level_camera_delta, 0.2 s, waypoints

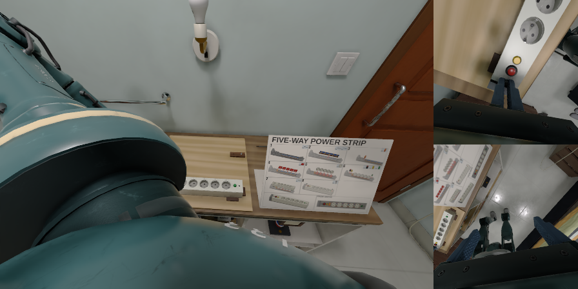R 381 164 4, 0 100 0, 68 0 -73, 110. L -245 526 325, 0 100 0, 14 0 -99, 8. Base. Head 47 45. Camera 601, 0 70 71, 100 0 0

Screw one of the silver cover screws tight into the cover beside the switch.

R500500500 L501500504500560500492 B500500500
